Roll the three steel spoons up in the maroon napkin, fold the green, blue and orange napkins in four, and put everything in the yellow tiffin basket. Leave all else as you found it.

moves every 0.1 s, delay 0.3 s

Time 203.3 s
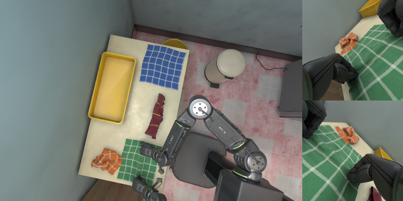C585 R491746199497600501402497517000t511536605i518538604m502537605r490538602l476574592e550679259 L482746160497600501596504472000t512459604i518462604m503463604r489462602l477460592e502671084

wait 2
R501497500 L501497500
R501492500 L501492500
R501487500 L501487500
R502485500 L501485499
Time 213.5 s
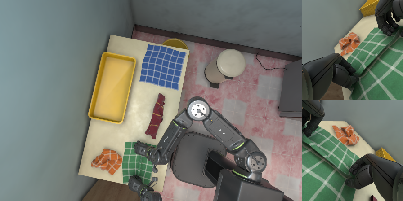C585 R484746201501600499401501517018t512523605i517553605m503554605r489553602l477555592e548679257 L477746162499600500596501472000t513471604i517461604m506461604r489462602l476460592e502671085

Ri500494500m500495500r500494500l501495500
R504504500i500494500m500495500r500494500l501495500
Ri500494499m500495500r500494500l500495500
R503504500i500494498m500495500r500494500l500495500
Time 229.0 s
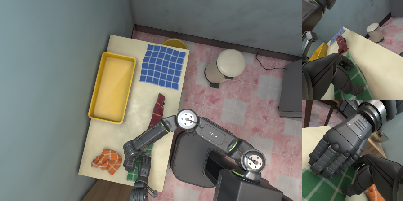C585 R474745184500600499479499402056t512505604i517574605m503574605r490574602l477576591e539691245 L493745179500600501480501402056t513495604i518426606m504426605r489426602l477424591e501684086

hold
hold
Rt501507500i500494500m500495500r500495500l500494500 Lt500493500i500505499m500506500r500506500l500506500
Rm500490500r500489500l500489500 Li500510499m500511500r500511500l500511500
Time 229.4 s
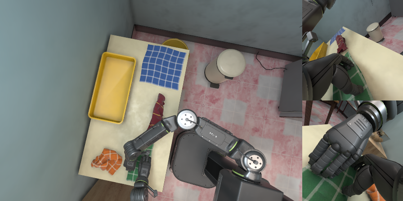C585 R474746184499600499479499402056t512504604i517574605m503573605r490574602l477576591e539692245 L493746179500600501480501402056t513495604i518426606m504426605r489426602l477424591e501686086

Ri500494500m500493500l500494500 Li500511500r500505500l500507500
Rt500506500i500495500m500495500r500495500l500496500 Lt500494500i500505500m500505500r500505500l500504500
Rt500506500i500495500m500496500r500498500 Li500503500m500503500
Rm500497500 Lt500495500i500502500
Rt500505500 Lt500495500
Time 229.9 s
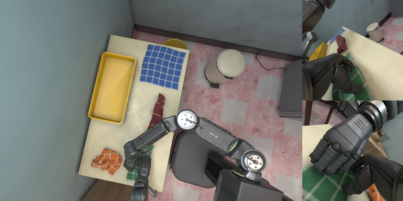C585 R474746183499600499479499402046t512508604i517568605m503566605r490565602l477567592e539692245 L493746179500600501480501402044t512491604i518434605m504435605r489434602l477434592e501686086

Rt501505500i500498500r500498500l500497500 Lt501494500i500502500r500505500l500504500
Rt501517498i500492499m500496499r500495500l500495500 Lt502482497i500508499m500504499r500506500l500506500
Rt502527494i500487497m500493498l500495500 Lt503473493i500514497m500508498
Rt502525493i500487497m500492498r500495500l500495500 Lt502478494r500504500l500504500
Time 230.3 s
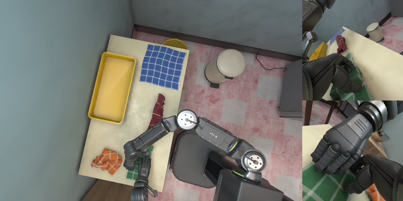C585 R474746183500600499479499402039t512511604i517563605m503563605r490563602l477565592e539692245 L493746179500600501480501402038t512488604i518436605m504437605r489436602l477435592e501686086

Rt501511497i500493499m500494500r500494500l500494500 Lt500493499i500506499m500505500r500505500l500505500
Rt500498502i500498501r500494500l500494500 Lt499504503i500501501m500503501r500506500l500506500
Rt499492504i500501502r500494500l500495500 Lt499507503i500500501r500505500l500505500
Rt499493503i500501501m500498501r500495500l500495500 Lt499506502r500504500l500504500
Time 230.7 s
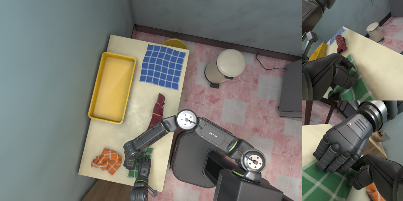C585 R474747183500600499479499402007t514534600i517552603m503556603r490558602l477559592e539693245 L493746179500600501480501402006t515465599i518448603m504444603r489443602l477441592e501686086

Rt499494502r500496500l500496500 L501501500500500500500t499506502i500499501m500501501r500503500l500503500
Ri500501501 Lt499505502
Rt500496501r500498500l500498500 Lt500505502i500498501r500502500l501502500
Rm500500501
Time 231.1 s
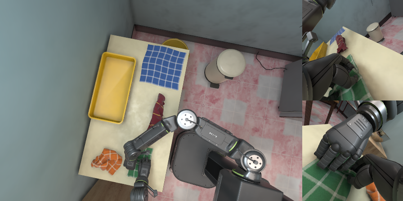C585 R474746183500600499479499402008t513531602i517550604m503553604r490551603l477553592e539693245 L493746179500600501480501402008t513469602i518449604m504447604r489449602l476447592e501686086

Rt500497501i500502501 Li500499501r500502500
Rt500497501 Lt500504501l500501500
Rr500499500l500499500
Lm500501500l500501500
Rt500499500i500501500m500499500 Lt500503501
Rt501508498i500496499m500497499 Lt500495499i500504499m500503500
Rt502517494i500491497m500495498 Lt501485495i500509497m500505498
Rt503525489i500487495m500493497 Lt503476489i499514494m500508497r500501500l500501500
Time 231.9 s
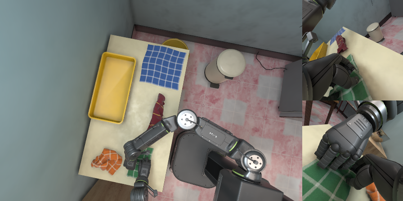C585 R474746183499600499479499402012t513526604i517550605m503552605r490547603l476548592e539692245 L493746179500600501480501402011t513472603i517449605m504448605r489453602l477451592e501686086

Ri500489496m500494498r500499500l501499500 Lr500502500l500502500
Rt502519491 L501501499i500511496m500505499
Rt502519491i499488495m501494498r500498500l500498500 Lt503482492i500512496m500505499r500502500
Rt502520491i498487495m501493498r500497500l500498500 Lt503482491m500506498l500501500
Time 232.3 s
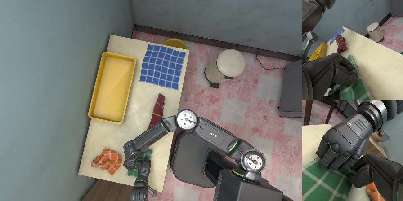C585 R474746183500600499479499402000t514534601i518547604m503548604r490546603l477548592e539693245 L493746179500600501480501402000t513465601i517453603m503453603r489454602l477452592e501686086

Rt502520490l500497500 Lt503481491i499513495m501507498r500502500l500502500
Rt502521490i498486494m500492497 Lt503480490i499514494r500502500l500503500
Ri499485494m500492497r500498500 Lr500502500
Li500515494m500507497r500502500
Rt503522489m501492497l500499500
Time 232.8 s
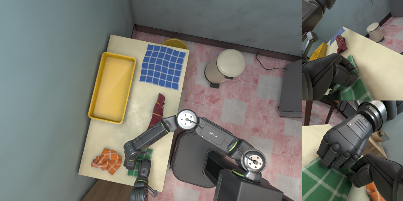C585 R474746183500600499479499402000t514535602i517547605m504547605r490543603l477545592e539693245 L493746179500600501480501402000t513464602i517453604m504454604r489456602l477454592e501686086

hold
R500498500i501484494l500499500 L501499499t503480490m500508497r500501500l500501500
R500494500500500500500i501484493m501492496r500499500 L501494499499500500500i495512495e499492502
R501487499t503523488m501491496l500499500 L501487499498500500500r500501500l500501500e499488502
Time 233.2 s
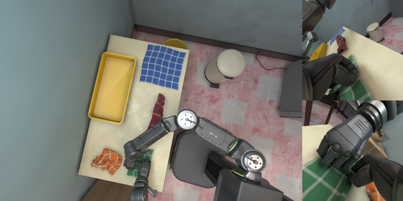C585 R474746183500600499479499402000t513535602i516547605m503546605r490542603l477544592e539693245 L493746179500600501480501402000t512463601i521456604m503454605r489458603l477456592e501686086

R501479499499500500500 L501479498497500501500t504480490i496513494m501509496r500502500l500501500
R502473497498500501500i494486494 L502474497497500501500i499515494l500502500
R502472496497500501500r500499500l500499500 L502472495497500501500i501515493
R503472493497500501500t503521489e501488502 L503473493496500500500t506480490i500516493m502510495
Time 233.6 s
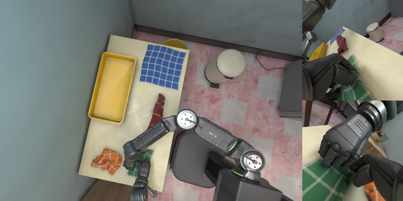C585 R473744183500600499479499402000t515534603i523545605m504547606r490541603l477543592e539692245 L493744179500600500480500402000t510462601i516455605m502454606r489459603l477457592e501684086

R503474491496500500500i499483492e498489499 L504474492496500501500r500502499
R504474489496500501500 L504475490495500501500
R505475488495500501500 L505475488495500501500t507481490i499515493m501511494l500501500
R506476486495500501500m500492496 L506476486495500501500
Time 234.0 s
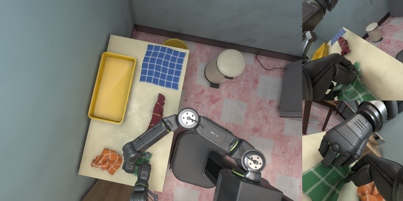C585 R474735182499600496479496402000t513537602i516548606m504545605r490540603l476542592e539689246 L493735177499600496480496402000t510460601i518456605m503454606r489460603l477459592e501679085

R507478484495500501500 L507477484495500501500
R508480483495500501500 L508480482495500501500
R509482481496500501500 L508482481495500501500
R510484480496500501500 L510484480496500500500
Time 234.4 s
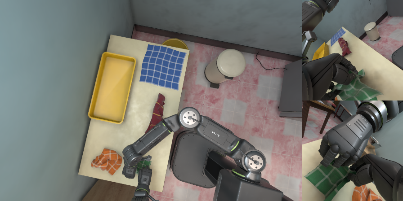C585 R475728178498600491479491403000t514538602i520546606m504545605r490540603l476542592e540685247 L494728174498600492480491402000t509460601i519457605m503453607r489460602l477460592e502673083

R511486478496500501500 L511486479496500500500
R511488478496500501500 L512488477496500500500
R512490477496500501500e498496497 L513490477496500501500e508491484
R512491478496500501500e498495496 L512491478496500501500e508492485
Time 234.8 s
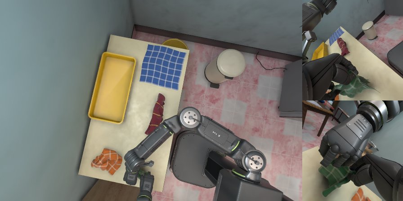C585 R477722172497599487479486403000t514538602i520546606m504545605r490540603l476542592e539684247 L497722168497599486480486403000t509459601i519457605m503452607r489460602l477460592e504669079

R511493480 L511493480e508493486
R509494484497500500500 L509494484497500500500
R508495488 L507496487
R506497492 L505497492
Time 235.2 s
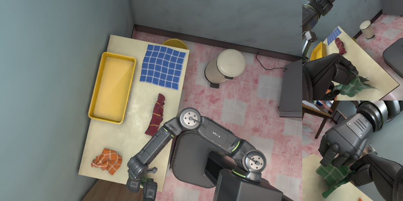C585 R481719164496598482480481404000t514538602i520546606m504545605r490540603l476542592e539682246 L501718159496598482480482404000t509459601i519457605m503452607r489460602l477460592e507666073

hold
hold
Lm501513494
hold
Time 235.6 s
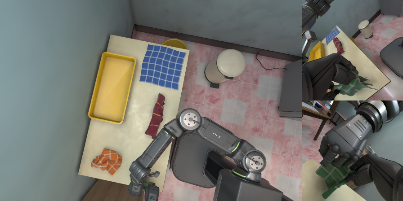C585 R483717160496598480479480404000t514538602i520546606m504545605r490540603l476542592e539681245 L502717155496598480480480404000t509459601i519457605m503452607r489460602l477460592e509665070

R501499500
hold
hold
hold
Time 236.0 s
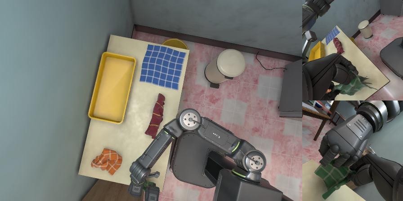C585 R484717160496598480480479404000t514538602i520546606m504545605r490540603l476542592e538681245 L503717155496598480480479404000t510459601i520457605m505452607r489460602l477460592e509665069

hold
hold
hold
hold
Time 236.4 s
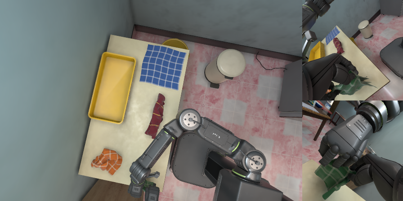C585 R483717160496598480480479404000t514538602i520546606m504545605r490540603l476542592e538681245 L503717155496598480480479404000t510459601i520458605m505452607r489460602l477460592e509665069

hold
hold
hold
hold
hold
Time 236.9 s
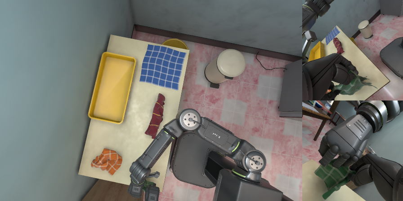C585 R483717160496598480480479404000t514538602i520546606m504545605r490540603l476542592e538681245 L503717155496598480480479404000t510459601i520458605m506452607r489460602l477460592e509665069

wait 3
R501503502499500500500 L502503501
R502507504 L502507503499500501500
R503512506498500501500 L503512506498500501500
R503515508497500501500 L503515508497500501500
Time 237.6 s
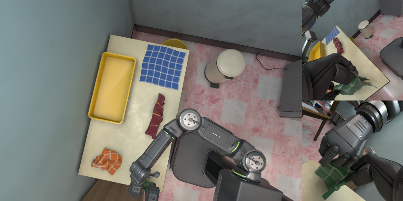C585 R483717160496598480480479404000t514538602i520546606m504545605r490540603l476542592e538681245 L503717155496598480480479404000t510459601i520458605m506452607r489460602l477460592e509665069

R503516511496500501500 L504516510496500501500
R504516513496500501500 L505516512496500501500
R504515514496500501500 L505516513496500501500
R505515514495500501500 L505516514495500501500
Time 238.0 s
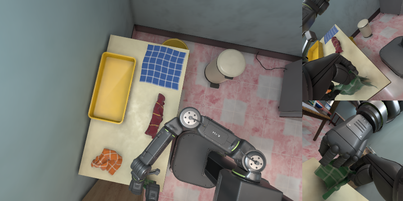C585 R484721161495597477480477405000t514538602i520546606m504545605r490540603l476542592e540684247 L503721157496597478480477405000t510459601i520458605m506452607r489460602l477460592e508666071

R505515515495500501500 L505515515495500501500
R505515516495500501500 L505514515495500502500
R505514516495500501500 L506513516495500502500
R506513516495500501500 L506513516495500502500e494498527
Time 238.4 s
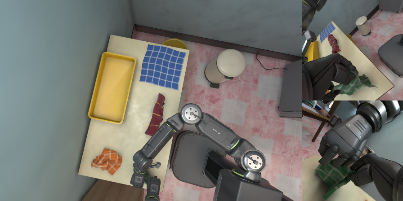C585 R485726166494596472480472406000t514538602i520546606m504545605r490540603l476542592e543690251 L504726161495596473480472406000t510459601i520458605m506452607r489460603l477460592e505666078

R506513516495500501500 L506513516495500501500
R505513516495499501500 L505513516495500501500
R505513516495500501500 L506513516495500501500
R505513516495500501500e514514509 L505512516495500501500
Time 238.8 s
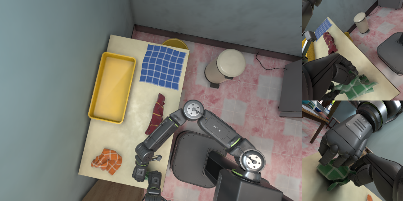C585 R486731171493594467480466408000t514538602i520546606m504545605r490540603l476542592e547696255 L506731166493594467481466408000t510459601i520458605m506452607r489460603l477460592e503666086

R505512517495500501500e514512509 L506512516495500501500
R506512517495500501500 L506512517496500502500
R505512517495500501500 L506512517496500502500
R505511517495500501500 L506512517496500501500
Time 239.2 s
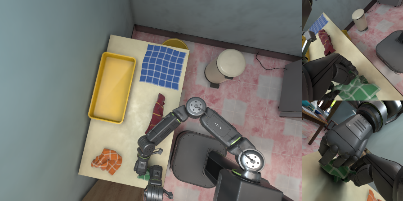C585 R488735176492592462481461410000t514538602i520546606m504545605r490540603l476542592e552701258 L507735171492592461481460410000t510459601i520458605m506452607r489460603l477460592e501666095

R505511517495500501500 L505511517495500501500
R506511517495500501500 L506511516496500501500
R505510515496500501500 L505510515496500501500
R505509514497500501500 L505508513497500501500
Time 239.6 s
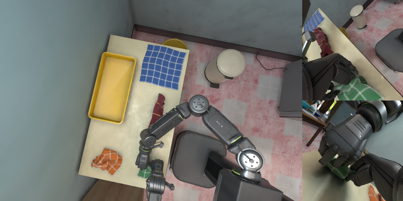C585 R489739181491590456481455412000t514538602i520546606m504545605r490540603l476542592e556705261 L508739177491590457481456412000t510459601i520458605m506452607r489460603l477460592e501668104

R503507510498500501500 L504507510498500501500
R503505508498500501500 L503505507498500501500e502501514
L502503504e502498510
Le501499505
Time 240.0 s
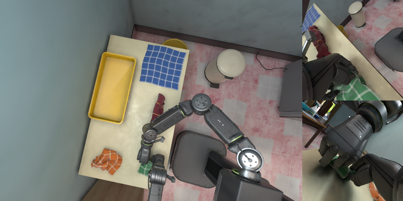C585 R491742186490587452482451415000t514538602i520546605m504545605r490540603l476542592e561709262 L510742182490587452482451415000t510459601i520458605m506452608r489460603l477460592e501670112

hold
hold
hold
hold
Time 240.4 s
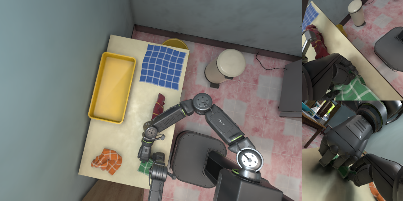C585 R491743188489586451482450415000t514538602i520546606m504545605r490540603l476542592e563710263 L510744184490586451482450415000t510459601i520458605m506452608r489460603l477460592e502669116

hold
hold
L501499498
hold
hold
hold
L501500499
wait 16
R500499498t502518491i496486494m500494497r500501500l500501500 L501499498t506484492i497511495m498512494r501500500l500499500
R500498497t500506497i497495497m499501499r499507500l499504500 L500498498t504497498i498502498m498504496r500493501l499494501
Rt499489502i499507499m499511500r500515500l499514501 L500497497t504514503i498489501m499492499r500488500l499483501
R500497496t500481503i500512500m500512500r500517501l500520500 L500497497t504522504i500486501m500489499r500481501l500481500
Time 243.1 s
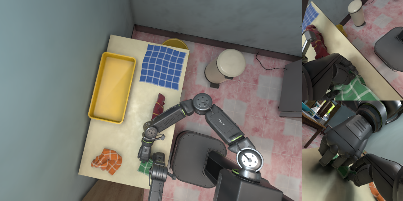C585 R491743188489586451482450415000t514538602i520547606m504545605r490540603l476542592e563710263 L510744183490587451482450415000t509459601i520458605m506452608r489460603l477460592e502670116

R500497496t500479503i500513500m500513501r501510500l501515499 L500497496t505524504i499483500m500489498r501486500
R500496496t500488501i500508500m500507500r500507499 L500496496t501513502i499490500m500494499r501493499l501494499
R500496496t500497500i500502500m500503500 L500496496t500504500i499496500m500499499r500498498l501497499
R500496496 L500496496r500499499
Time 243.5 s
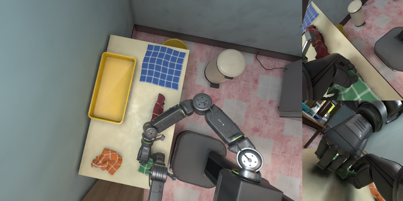C585 R491743187489586451482450415017t513525604i518556605m503555605r489555603l476558593e562710263 L510743183490587451482450415016t512474604i518446605m503443606r489444604l476443593e502669115

R500497496 L500497496i500501500
R500497497 L500497497
L500498497
R501497498 L500498498
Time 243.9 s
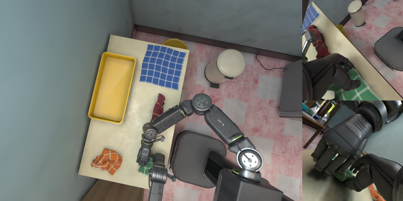C585 R490742186489586451482450415029t513519604i518560605m503560605r489560602l476562591e562710263 L510742182490587451482450415028t513481604i517440605m503440605r489440602l477438592e502669114

R501498498
hold
hold
R501499502 L502499502
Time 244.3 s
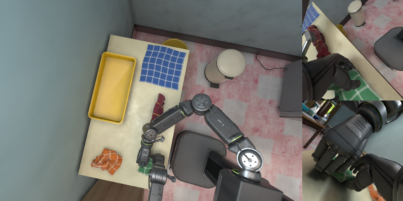C585 R490741186489586451482450415028t513519604i518560605m503560605r489560602l476562591e561709262 L510741181490587451482450415028t513481604i517440605m503440605r490440602l477438592e501668113

R502499505 L503499505
R503498510 L504498509
R505497513 L504497512
R505496514e506495506 L504496514
R505495514 L505495515
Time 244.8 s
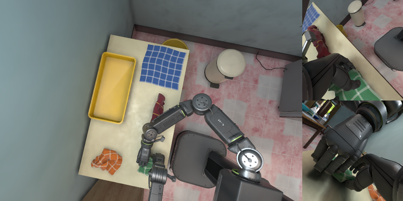C585 R491741187489586451482450415028t513519604i518560605m503560605r489560602l476562591e562709263 L510741182490587451482450415028t513481604i517440605m503440605r490440602l477438592e502668114

R505494514 L505494514
R504492513 L505492513
R504491511 L504491511
R503491509 L503491509
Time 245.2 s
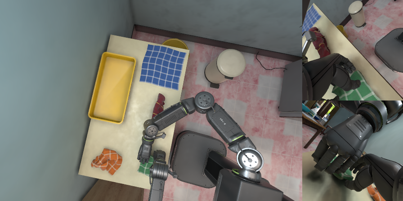C585 R492740191489586451482450415028t513519604i518560605m503560605r489560602l476562591e564708265 L511740187490586451482450415028t513481604i517440605m503440605r490440602l477438592e502668118

R503492507 L503493507
R502494505 L502494505
hold
hold
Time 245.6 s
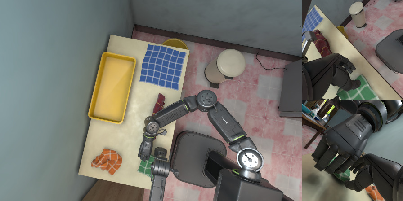C585 R493738195489586451482450415028t513519604i518560605m503560605r489560602l476562591e566707267 L512738190490586451482450415028t513481604i517440605m503440605r490440602l477438592e503668121

R501499499
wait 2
R502494505503502499500t500494500i500506500m500506500r500506500l501506500 L501491499503499499500t500506500i500494500m500494500r500494500l500494500
R503488513506505498500t500488500i500511500m500511500r500512500l500512500 L500483499507497499500t500512500i500489500m500488500r500488500l500488500e499491487
R504480522509509497500t500487500i500512500m500512500r500512500l500512500 L498476498510492499500t500513500i500488500m500487500r500488500l499488500
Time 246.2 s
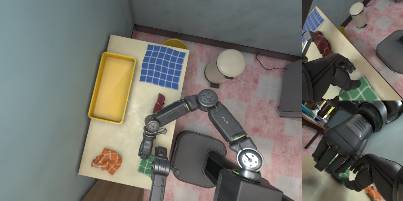C585 R493736196489586451482450415028t513519604i518560605m503560605r489560602l476562591e567706267 L512736192490587451482450415028t513481604i517440605m503440605r490440602l477438592e504668123

R505476527511512497500r500508500l500507500 L496476497511487499500r500492500
R506476529512515496500e519470516 L494479496510484499500t500504500
R505479528511517496500l501501500e519471514 L492484496509482499500
R504484525509518496500e519475512 L491487496509481499500
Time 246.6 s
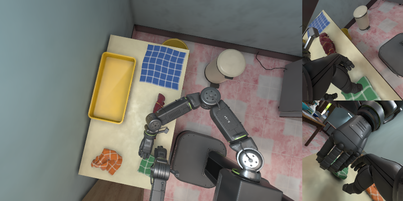C585 R494734200489589456478454414048t513509604i518570605m503570605r489570602l476573592e569703270 L512733192492589456484455412048t512491604i517430605m503430605r490430602l477427592e503665119

R504488523508519496500 L491490496508480500500
R504491521507520496500 L491492496507480501500
R503492520506520496500 L491492497507480501500
R503493519505520497500 L491493497506480501500
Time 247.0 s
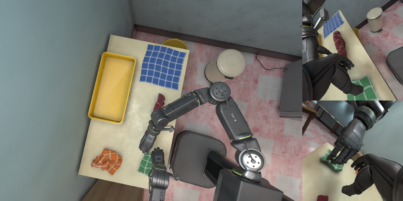C585 R495727210486594469460466415055t513505604i518573605m503573605r489574602l477576591e576693275 L510727192500594465501465406056t512495604i517427605m503426605r490426602l476425592e503662112

R503494518505520496500 L491494498506480501500
R503495517505521496500 L490495498506480502500
R502495516504521496500 L489496499506480503500e503490495
R502496515504521496500 L489497499506480503500
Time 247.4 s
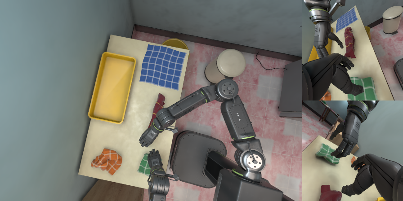C585 R496725218485597481438475425055t513505604i518573605m503573605r489574602l477576591e581688277 L507724191507596474526473407056t512495604i517427605m503426605r490426602l476425592e503660108

R502496514503521496500 L489498500505480503500
R502497513503521496500 L489498501505480503500
R502498512503521495500 L489499502504480503500
R502498511503521495500 L489499502504480504500
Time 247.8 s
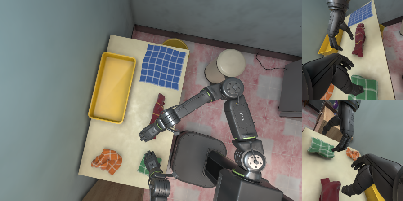C585 R496723224486598489422482441055t513505604i518573605m503573605r489574602l477576591e586685279 L503723191510598483547480414056t512495604i517427605m503426605r490426602l476425592e504657106

R502499510502521495500 L488500502504480504500
R502499509502521496500 L488500502504479504500
R501500508501521496500e495495499 L488500503504479504500e503495511
R501500506501521496500 L488500503503479505500
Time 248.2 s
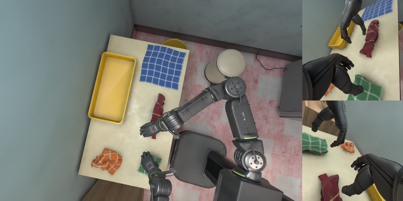C585 R497723229489599495409488461055t513505604i518573605m503573605r489574602l477576591e587684279 L499723192510599489566486426056t512495604i517427605m503426605r490426602l476425592e505655106

R501500506501521496500 L489500504503480505500
R501500506501521496500 L488501503503480505500
R501501506501521496500 L488501504503480505500
R501501505501519496500 L489501503502481504500
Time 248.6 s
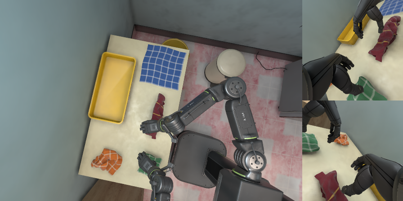C585 R497723232493600498402492480055t513505604i518573605m503573605r489574602l477576591e586683279 L496723194508600495580491441056t512495604i517427605m503426605r490426602l476425592e505654110

R501501504500517497500 L491501503501484504500
R501500503500513497500 L493500502501487503500
R501500502500510498500 L496500501501491503500
L498499500501494502500
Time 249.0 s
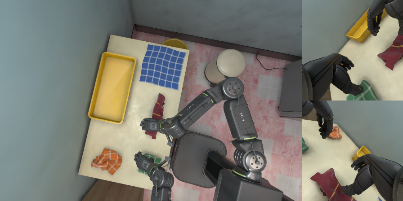C585 R498724234497600500400497506055t513505604i518573605m503573605r489574602l477576591e584682278 L491724195503600499593497462056t512495604i517427605m503426605r490426602l476425592e506653114

hold
L500499499
hold
hold
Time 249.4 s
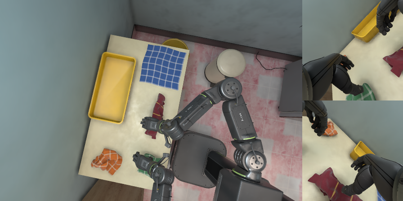C585 R498724235500600500401500517055t513505604i518573605m503573605r489574602l477576591e582682278 L489724196500600500596500472056t512495604i517427605m503426605r490426602l476425592e507654118

B500498500
B500492500
B501484500
B502475500
B502467500
